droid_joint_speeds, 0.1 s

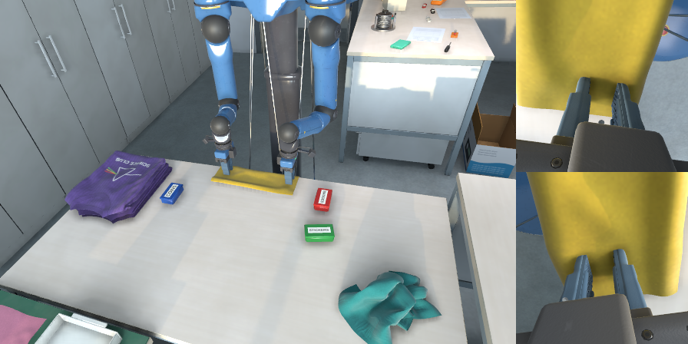R joints -18 -13 123 0 -110 -72, 334 -133 814, 0 0 -100, 100 0 0, 24. L joints -16 -13 123 0 -110 -73, 333 141 815, 0 0 -100, -100 0 0, 25. Torso joints 661. Base. Camera 1349 424 1713, -72 -30 -63, -32 94 -8

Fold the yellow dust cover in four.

[0.00, 0.00, 0.00, 0.00, 0.00, 0.00, 0.74, 0.00, 0.00, 0.00, 0.00, 0.00, 0.00, 0.74, 0.000, 0.000, 0.000, 0.00]
